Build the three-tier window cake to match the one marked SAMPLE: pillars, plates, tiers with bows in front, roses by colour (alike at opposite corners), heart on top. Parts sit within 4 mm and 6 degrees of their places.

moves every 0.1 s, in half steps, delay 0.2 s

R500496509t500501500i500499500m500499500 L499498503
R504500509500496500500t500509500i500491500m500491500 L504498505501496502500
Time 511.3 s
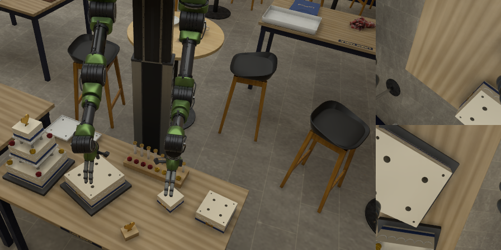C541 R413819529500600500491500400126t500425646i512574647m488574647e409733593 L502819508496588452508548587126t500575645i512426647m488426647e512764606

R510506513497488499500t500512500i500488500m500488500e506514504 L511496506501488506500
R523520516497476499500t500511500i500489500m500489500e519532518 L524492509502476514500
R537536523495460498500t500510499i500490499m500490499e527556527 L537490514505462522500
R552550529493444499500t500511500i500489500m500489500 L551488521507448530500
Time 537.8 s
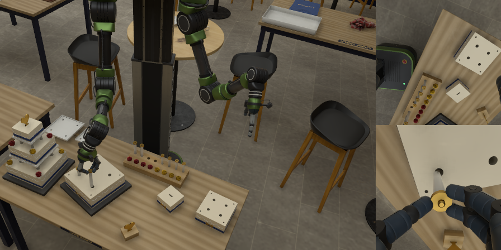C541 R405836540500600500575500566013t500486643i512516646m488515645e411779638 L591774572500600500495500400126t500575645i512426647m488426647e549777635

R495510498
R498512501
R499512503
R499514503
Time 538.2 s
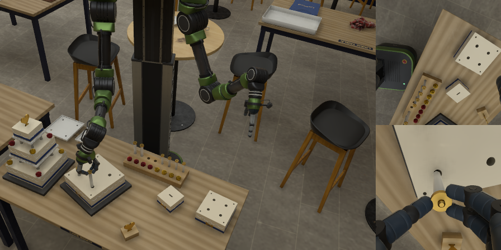C541 R404838539503600505575494566013t500486643i512516646m488515645e410777634 L591774571500600500495500400126t500575645i512426647m488426647e549777635

R499512503
R499508503
hold
hold
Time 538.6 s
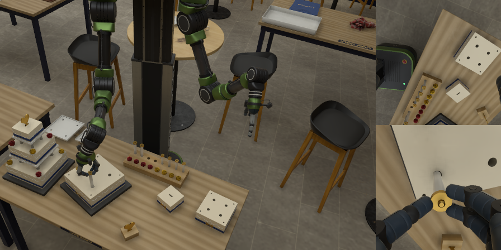C541 R404840539503600505575494566013t500486643i512516646m488515645e410777634 L591774572500600500495500400126t500575645i512426647m488426647e549777635

hold
hold
R497508503
R497520503t500520491i500480491m500483493
R496538502
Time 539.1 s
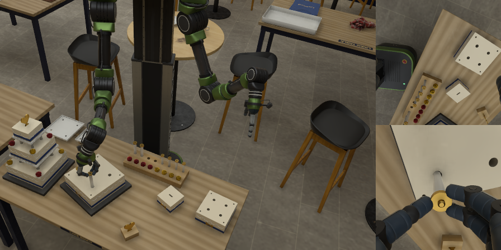C541 R404840539503600505575494566013t500486643i512516646m488515645e410777634 L591774572500600500495500400126t500575645i512426647m488426647e549777635

R498550501
R498554501
R499552503
R499542503
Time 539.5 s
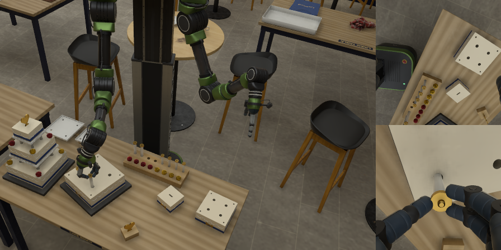C541 R404846539503600505575494566013t500485643i512516646m488515645e410777633 L591774572500600500495500400126t500575645i512426647m488426647e549777635

R499530503500500500500
R499516503
hold
hold
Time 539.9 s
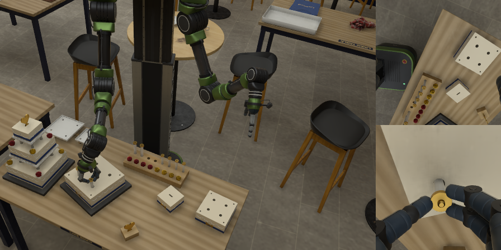C541 R404853539503600506575494566013t500485643i512516646m488515645e410776632 L591774572500600500495500400126t500575645i512426647m488426647e549777635

hold
Rt500515494i500485494m500487495
Rt500505498i500495498m500495498
R498498501t500499500i500501500m500501500
Rt500498500i500502500m500502500
Rt500497500i500503500m500503500
Rt500496500i500504500m500504500
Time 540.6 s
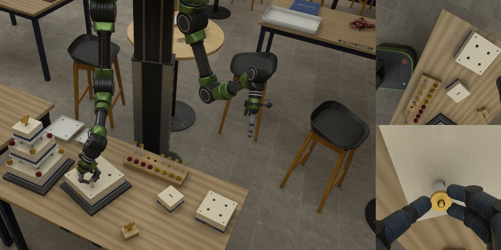C541 R404853539503600506575494566017t500483644i512518646m488517646e410776632 L591774572500600500495500400126t500575645i512426647m488426647e549777635

Rt500494501i500505500m500507500
Rt500494501
Ri500503501m500504501
Rt500497501
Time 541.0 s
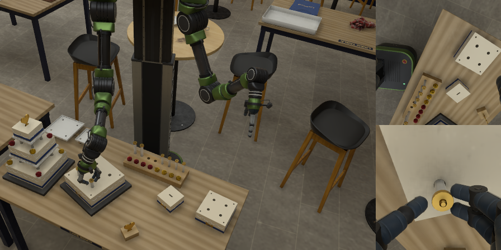C541 R404853539503600506575494566028t500477644i512523646m488523646e410776631 L591774572500600500495500400126t500575645i512426647m488426647e549777635

R499496503
R499486503
R500472504
R506456513
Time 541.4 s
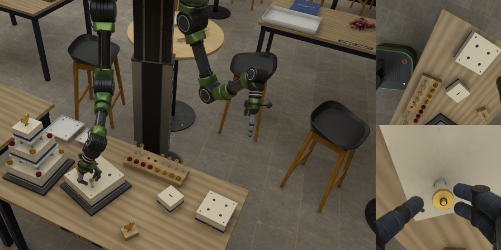C541 R404853539503600506575494566033t500475645i512525647m488525647e410776632 L591774572500600500495500400126t500575645i512426647m488426647e549777635

R515448528498500501500
R533450555
R554460581496500502500
R570474602
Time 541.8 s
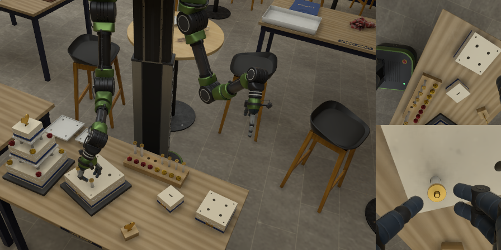C541 R406846542503600505575494566033t500475645i512525647m488525647e411779637 L591774571500600500495500400126t500575645i512426647m488426647e549777635

R580488615498498501500
R584498620498498501500
R585504622
R585508622498498501500
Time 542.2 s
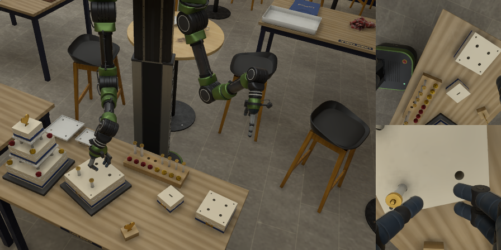C541 R418843558502600503575497567033t500475645i512525647m488525647e413785653 L591774572500600500495500400126t500575645i512426647m488426647e549777635

R585510622
R585510622500496500500
R585510622
R587512621500498500500
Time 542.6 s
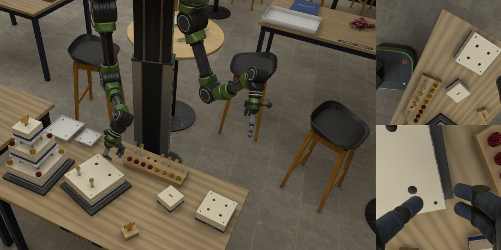C541 R432844577501600502574498567033t500475645i512525647m488525647e412788669 L591774572500600500495500400126t500575645i512426647m488426647e549777635

R587514621498498501500
R587516621
R583516618498498501500
R578516610
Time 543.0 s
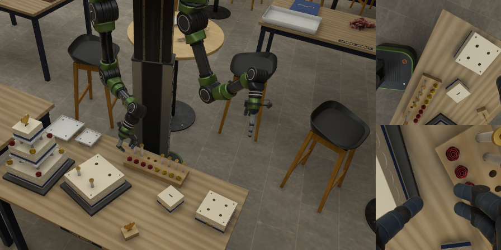C541 R446846596500600500573499568033t500475645i512525647m488525647e408789678 L591774572500600500495500400126t500575645i512426647m488426647e549777635

R567516595500498500500
R547520567
R527526541
R511522519
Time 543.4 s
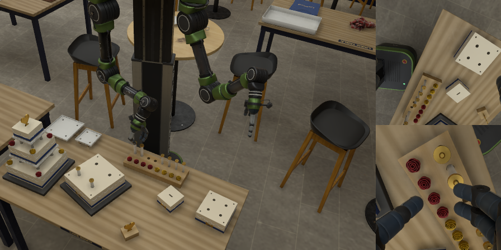C541 R458849611500600499572501569033t500475645i512525647m488525647e406789681 L591774572500600500495500400126t500575645i512426647m488426647e549777635

hold
hold
hold
hold
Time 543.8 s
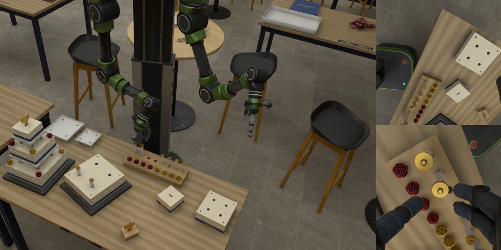C541 R459852614500600500572500569033t500475645i512525647m488525647e406789681 L591774572500600500495500400126t500575645i512426647m488426647e549777635

R501510502
R501520502
R501534502
R498540501
R498538501
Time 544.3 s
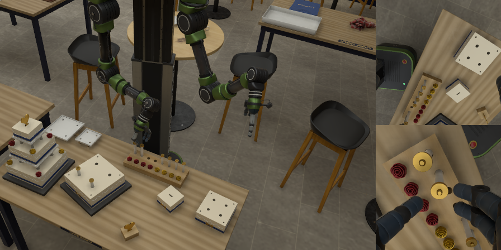C541 R459854614500600500572500569033t500475645i512525647m488525647e406789681 L591774572500600500495500400126t500575645i512426647m488426647e549777635

R498532501
R499520503
hold
R499504503
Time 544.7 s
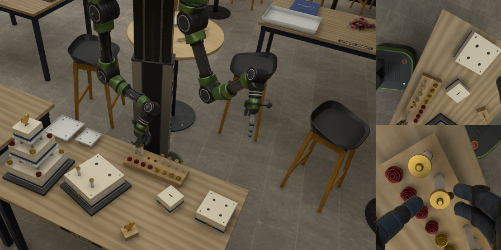C541 R459860613500600500572500569033t500475645i512525647m488525647e407789680 L591774572500600500495500400126t500575645i512426647m488426647e549777635

hold
hold
hold
Rt500504500i500495500m500496500
Rt500510500m500495500
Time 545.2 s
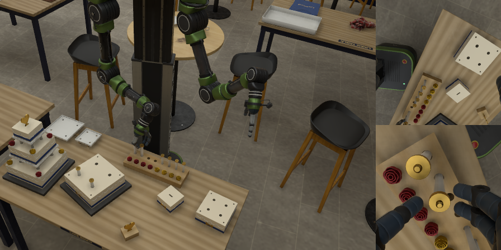C541 R459861613500600500572500569033t500475645i512525647m488525647e407789680 L591774572500600500495500400126t500575645i512426647m488426647e549777635

Rt500505500i500494500m500495500
Rt500505500i500494500m500495500
Rt500503500i500494500m500495500
Rt500501500i500499500m500499500
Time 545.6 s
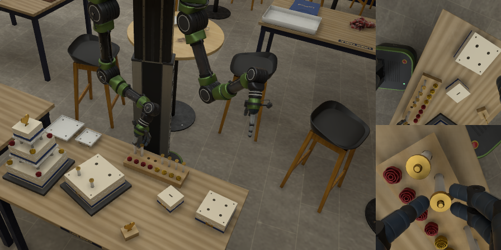C541 R460861613500600500572500569020t500481645i512519647m488519647e407789680 L591774572500600500495500400126t500575645i512426647m488426647e549777635

Rt500509496i500493497m500494497
Rt500517492i500488494m500488495
R498496501t500518492i500486494m500487495
R498488501m500486495
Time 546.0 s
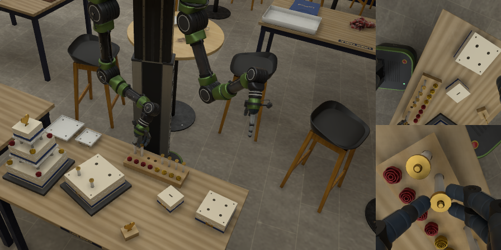C541 R459861613500600500572500569015t500484644i512516646m488517646e407789680 L591774572500600500495500400126t500575645i512426647m488426647e549777635

R499474503t500519491i500485494m500484494
R497462503
R496452500
R485444487497500499500t500518492
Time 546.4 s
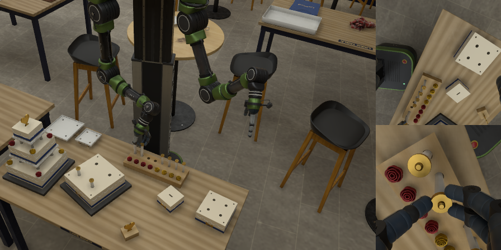C541 R460858613500600500572500569013t500485644i512515646m488517646e406789680 L591774572500600500495500400126t500575645i512426647m488426647e549777635

R469442470497502499500
R444440453
R418442440
R398442434500502500500
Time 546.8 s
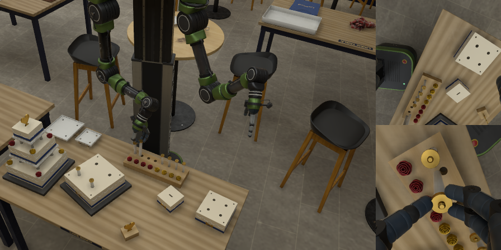C541 R456849610501600499573500569013t500485644i512515646m488517646e405789682 L591774572500600500495500400126t500575645i512426647m488426647e549777635

R387446434500502500500
R381448435500504500500
R379452436
R377454435499504503500
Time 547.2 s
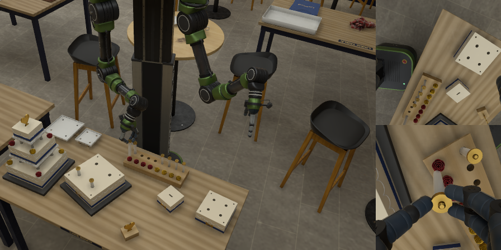C541 R440840599502600500573499568013t500485644i512515646m488517646e405789684 L591774572500600500495500400126t500575645i512426647m488426647e549777635

R375460435
R374468434499502503500
R375480435499502503500
R385492439499502503500
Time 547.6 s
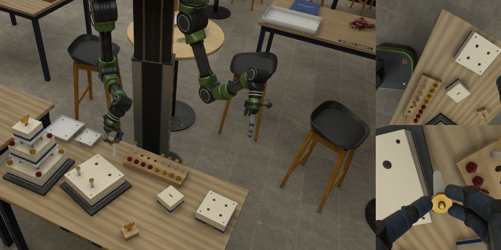C541 R420834588501600500575499567013t500485644i512515646m488517646e407789682 L591774572500600500495500400126t500575645i512426647m488426647e549777635

R400504448499502503500
R429516464
R459524481
R482520493
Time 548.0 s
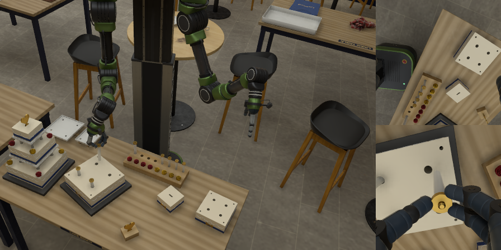C541 R404834580501600500575499566013t500485644i512515646m488517646e408789676 L591774571500600500495500400126t500575645i512426647m488426647e549777635

hold
Rm500483493
hold
hold
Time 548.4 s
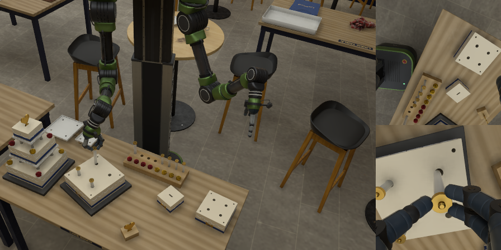C541 R402836578500600500575500566013t500485644i512515646m488517646e408789676 L591774572500600500495500400126t500575645i512426647m488426647e549777635

R496502500510500502500
R493504499519500503500
R495506498521500502500
R495508498
R496512502
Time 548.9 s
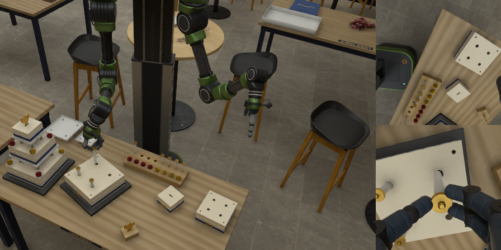C541 R402837578499600506575497566013t500485644i512515646m488517646e408789672 L591774572500600500495500400126t500575645i512426647m488426647e549777635

R496512502
R497512503
R499512503
hold
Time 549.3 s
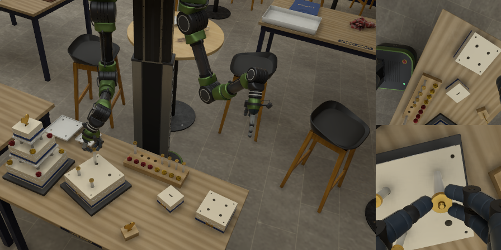C541 R401839578499599510575494566013t500485644i512515646m488517646e408789670 L591774571500600500495500400126t500575645i512426647m488426647e549777635

hold
Ri500484494m500482493
hold
hold
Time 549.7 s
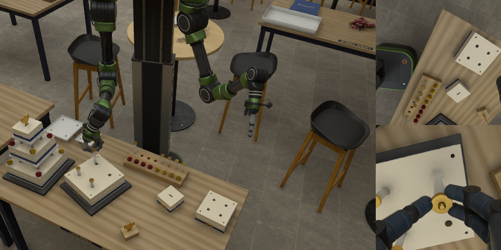C541 R402839578499600510575495566013t500486644i512515646m488517646e408788670 L591774572500600500495500400126t500575645i512426647m488426647e549777635

hold
R498502505
R498496505
R498490505
R497486503
hold
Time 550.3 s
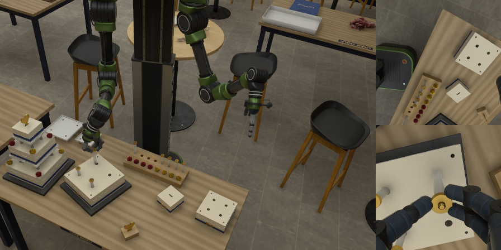C541 R401839578499599510575494566013t500485644i512515646m488517646e408789670 L591774572500600500495500400126t500575645i512426647m488426647e549777635

R499490503
hold
hold
hold
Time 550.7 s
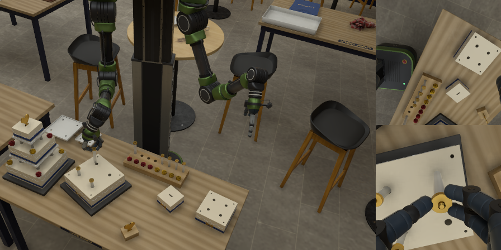C541 R401837578499600510575494566013t500485644i512515646m488517646e408789670 L591774572500600500495500400126t500575645i512426647m488426647e549777635

hold
R497500503501500502500
R497502503
R497506503
R497512503
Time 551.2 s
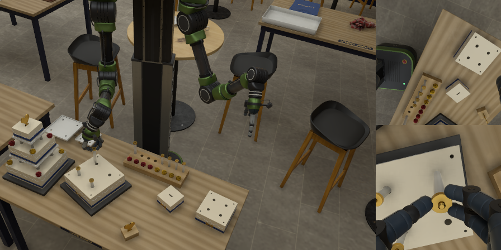C541 R401837578498599510575495566013t500485644i512515646m488517646e408789670 L591774572500600500495500400126t500575645i512426647m488426647e549777635

R497516503
R499516503
hold
R499508503
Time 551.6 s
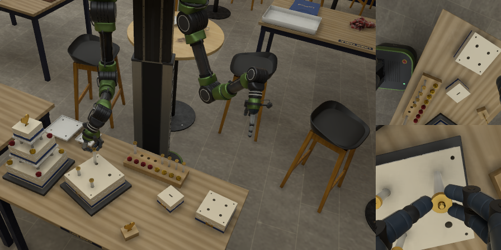C541 R401839578498599510575495566013t500486644i512515646m488517646e408789670 L591774572500600500495500400126t500575645i512426647m488426647e549777635

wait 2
R497502503
R497496503
R497490503
R497486503
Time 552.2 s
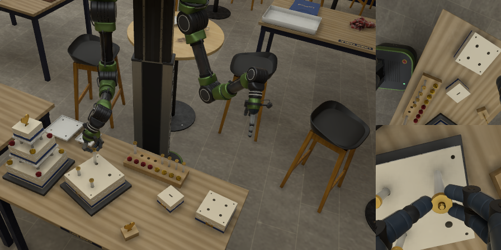C541 R401839578498599510575495566013t500486644i512515646m488517646e408789670 L591774572500600500495500400126t500575645i512426647m488426647e549777635

R499486503
R499490503t500517493
hold
hold
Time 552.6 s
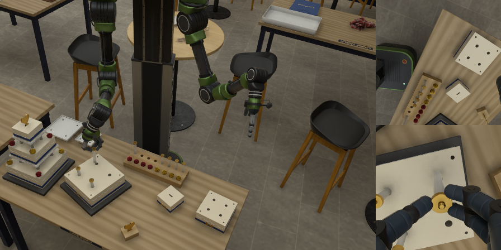C541 R401837578498599510575495566013t500485644i512515646m488517646e408789670 L591774572500600500495500400126t500575645i512426647m488426647e549777635

hold
Rt500517493i500486494m500483493
hold
R499500503498500501500
R501502502499500503500t500516493m500484493
R501508502
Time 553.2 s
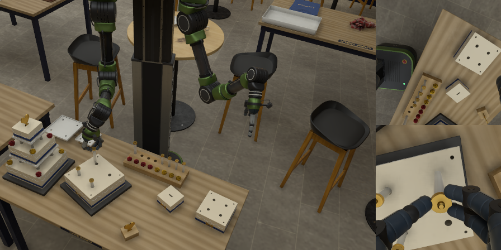C541 R401837578498599510575495566013t500485644i512515646m488516646e408789670 L591774572500600500495500400126t500575645i512426647m488426647e549777635

R501512502i500487495
R499516503
R499516503
R499512503
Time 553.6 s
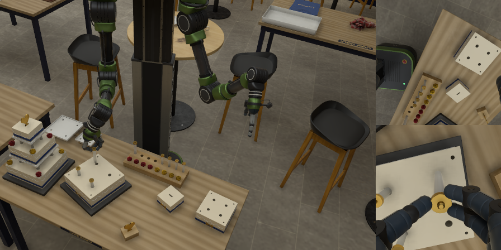C541 R401838578497599510575496566013t500485644i512515646m488516646e409789670 L591774572500600500495500400126t500575645i512426647m488426647e549777635

hold
R497510503t500517493i500486494
hold
hold
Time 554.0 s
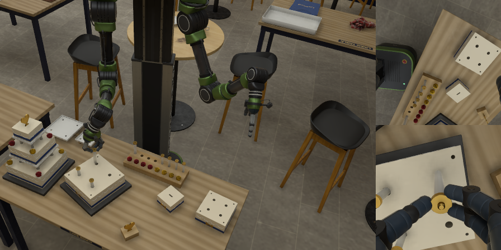C541 R402839578497599510575496566013t500485644i512515646m488516645e409789670 L591774572500600500495500400126t500575645i512426647m488426647e549777635

R497502503t500518492i500485494m500482493
R497496503
R497490503t500519492
R497486503
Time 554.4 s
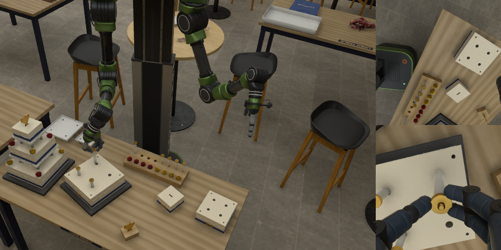C541 R402839578497599510575496566013t500485644i512514645m488516645e409789670 L591774572500600500495500400126t500575645i512426647m488426647e549777635

R497486503
hold
hold
R499498503
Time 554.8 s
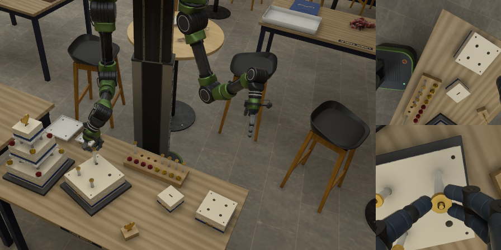C541 R401837578497599510575496566013t500485644i512515645m488516645e408789670 L591774571500600500495500400126t500575645i512426647m488426647e549777635

Rt500518492
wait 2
R499502503
R501508502501500502500
R501512502
R498514501
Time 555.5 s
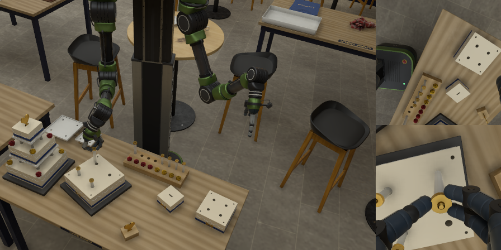C541 R401837578497599510575496566013t500485644i512515645m488516645e409789670 L591774572500600500495500400126t500575645i512426647m488426647e549777635

R498514501
R498512501
R497512503
hold
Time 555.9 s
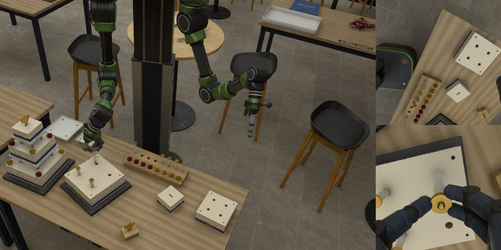C541 R402839578496599510575496566013t500485644i512515645m488516645e409788670 L591774572500600500495500400126t500575645i512426647m488426647e549777635

hold
hold
R497500503
R498492505
R498484505497500499500
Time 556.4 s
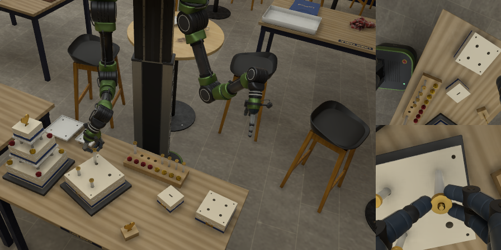C541 R402839578496599510575496566013t500485644i512514645m488516645e409788670 L591774572500600500495500400126t500575645i512426647m488426647e549777635

R498480505494500496500
R496482506490500491500
R496490506486500489500
R496494506484500489500
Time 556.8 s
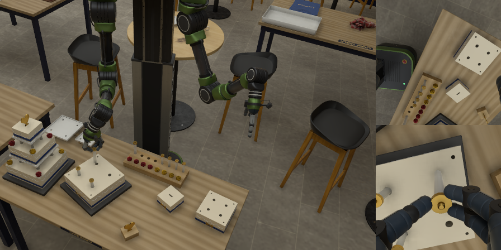C541 R402837578497600509575497566013t500485644i512514645m488516645e408789671 L591774571500600500495500400126t500575645i512426647m488426647e549777635

R496498506485500491500
hold
R497500503494500496500
hold
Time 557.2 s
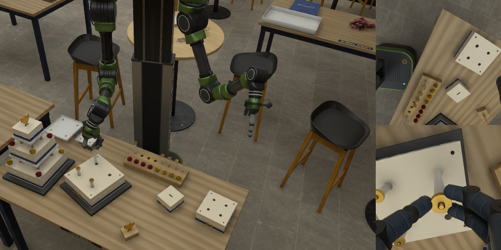C541 R401836579502600501575498566013t500485644i512514645m488516645e408789676 L591774572500600500495500400126t500575645i512426647m488426647e549777635

hold
hold
R500500500502500499500
R500504500504500498500
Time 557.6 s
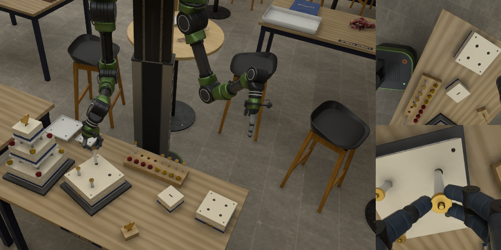C541 R401836579503600499575498566013t500485644i512514645m488516645e408789677 L591774572500600500495500400126t500575645i512426647m488426647e549777635

R499508498
R500512500
R498514501
R499514503
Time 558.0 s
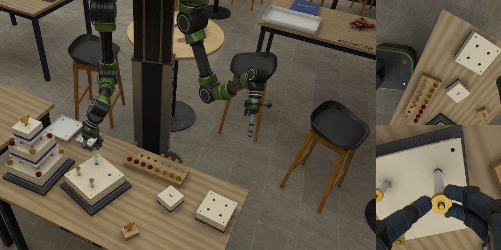C541 R401837578504600501575496566013t500485644i512514645m488516645e408789676 L591774572500600500495500400126t500575645i512426647m488426647e549777635

R499514503
R499512503
hold
hold
